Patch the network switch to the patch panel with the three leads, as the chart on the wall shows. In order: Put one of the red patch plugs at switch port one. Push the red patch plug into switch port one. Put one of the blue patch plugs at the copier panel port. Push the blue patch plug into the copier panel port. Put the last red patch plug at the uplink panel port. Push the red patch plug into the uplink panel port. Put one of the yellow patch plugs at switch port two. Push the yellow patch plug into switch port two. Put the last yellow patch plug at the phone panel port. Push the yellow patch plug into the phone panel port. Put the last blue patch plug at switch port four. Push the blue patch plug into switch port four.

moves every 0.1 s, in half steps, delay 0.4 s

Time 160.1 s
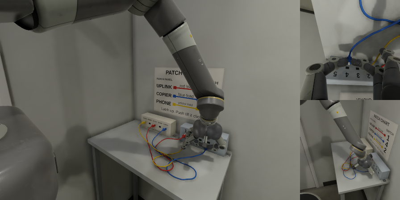C514 R567591395519591538413497549007t500482659i530594676m500512661r470594676e495452348

R500500500
hold
hold
hold
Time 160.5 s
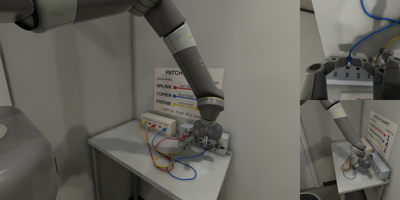C514 R567590395519590538413498549007t500482659i530594676m500512661r470594676e495452348

R505500509499500502500t500507496m500490494
R512500517m500489494
R515500519499500502500t500508496
R514500518
R512500514m500488494
R510500510t500508495m500487493
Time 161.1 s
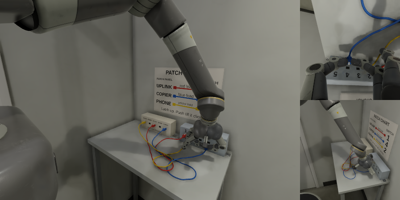C514 R568590396518591538413497549007t500482659i530595676m500512661r470594676e495453348

R509500507t500510494m500485491
R506500505t500511493m500483490
R505500504500502497500t500512493m500481489
R506500505t500513492m500479487
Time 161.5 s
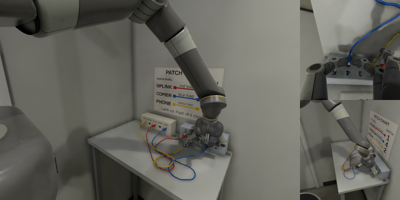C514 R570591399517591538413497548007t500482659i530595676m500512661r470595676e495456350

R507500508500502497500t500515491m500477486
R507500511
R509500512502502501500
R507502511505500506500m500477485
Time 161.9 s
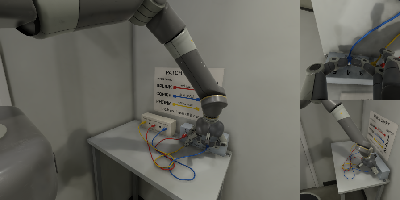C514 R571591401518591537413497548007t500482659i530595676m500513661r470596676e495457350

R507500511503500502500
R505498509498502499500
R505498509
hold
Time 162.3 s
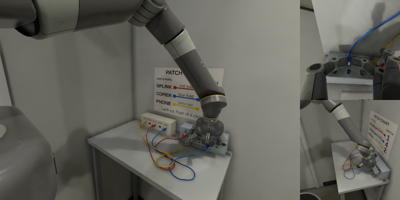C514 R572591401518591538413497549006t500482659i530596676m500512661r470596676e495457351

R507500508501502498500
hold
hold
R505500506m500477485
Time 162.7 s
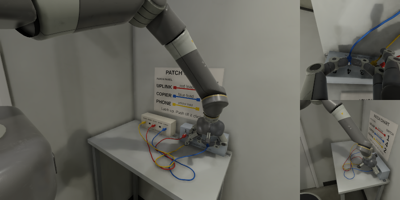C514 R572590402517591538413496548006t500483659i530596676m500513662r470595676e495458351

R504500505t500510493i500506497m500484489r500506497
R502500504t500502497i500519489m500496495r500510495
R502500501t500496499i500522486m500506498r500522487
R498502496503502502500t500495500i500521486m500507499r500521487
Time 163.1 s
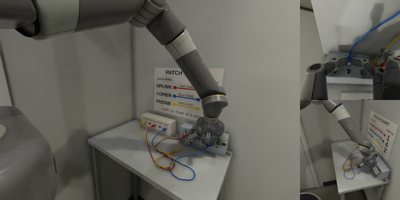C514 R572590402517591538413497549006t500483659i530596676m500513662r470595676e495458351

R493506489505504506500t500495500i500516488m500508500r500516489
R491510485510506510500t500498500i500508493m500504501r500510491
R490512490512506514500
R496510492509506512500i500500499m500499500r500505496
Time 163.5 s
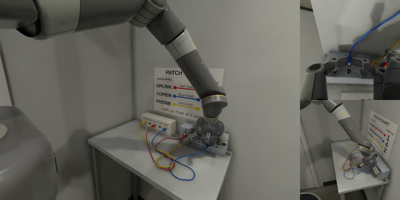C514 R572591402518591538413497549008t500482658i530611668m500514660r470606671e495458351

R498506496507504508500r500503497
hold
R498502499502500501500i500500501r500505496
Rr500503497
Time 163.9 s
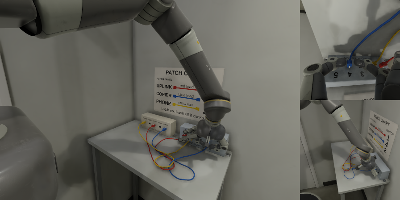C514 R571593400513589543416487552018t500478658i530625657m500520660r470620661e500457347

Ri500500501
Rt500504500m500496500r500504496
R497500500500506500500t500505500m500495500
R495500504500510500500m500495500
